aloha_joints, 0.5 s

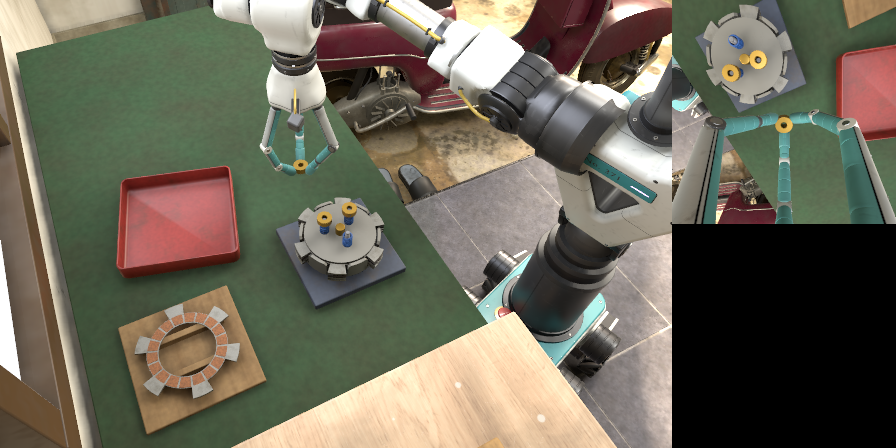R joints -6 101 51 110 -71 110 -79, 442 -383 132, 0 1 -100, 34 -94 -1, 17, tips 0 -15 199, 13 8 199, -13 8 199. Torso joints 131. Camera 814 87 787, -41 -42 -81, -73 68 2
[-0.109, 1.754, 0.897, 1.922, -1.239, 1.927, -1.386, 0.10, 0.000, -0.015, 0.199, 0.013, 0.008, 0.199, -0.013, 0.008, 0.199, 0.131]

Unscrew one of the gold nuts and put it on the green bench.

[0.087, 1.648, 0.746, 1.841, -1.354, 2.042, -0.910, 0.01, 0.000, 0.002, 0.193, -0.011, -0.007, 0.188, 0.010, -0.006, 0.188, 0.133]
